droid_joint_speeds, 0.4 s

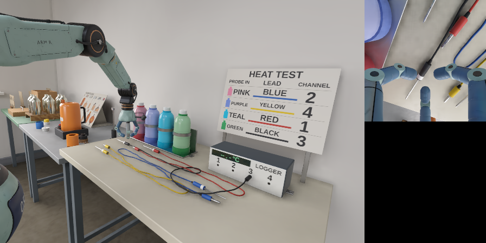R joints -37 63 56 -6 55 -148, 505 402 43, 0 -1 -100, -99 -15 0, 32, tips 0 -24 132, 21 12 132, -21 12 133. Torso joints 282. Base. Camera 97 -516 345, 63 75 -20, 77 -64 6

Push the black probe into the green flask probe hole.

[0.00, 0.01, 0.02, 0.00, -0.03, 0.00, 0.77, 0.000, 0.000, 0.000, 0.000, 0.000, 0.000, 0.000, 0.000, 0.000, 0.000, 0.000, 0.000, 0.000]
